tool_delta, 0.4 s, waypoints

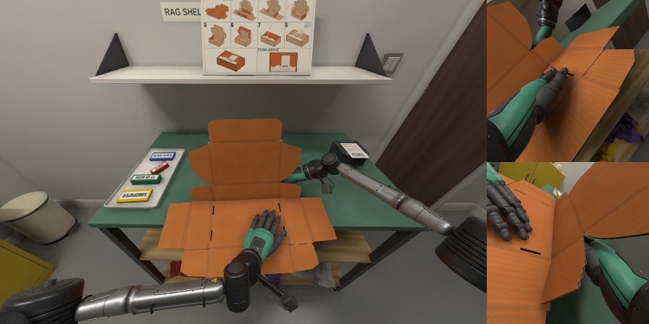R 137 500 427, -28 96 5, -94 -28 22, 26, tips 54 106 73, 26 140 101, 5 154 102, -18 145 97, -40 121 88. L 72 543 232, 14 95 28, -41 32 -86, 32, tips 55 -104 74, 27 -145 95, 4 -158 96, -18 -148 92, -39 -122 86. Base. Head 0 33. Camera 1321, 0 63 78, 100 0 0

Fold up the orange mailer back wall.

R531492502500499497502t505497500i500503496m500500500l499502497 L499507513489501500484t500500500i500509510m500514515r501509511l499500500 B500500500
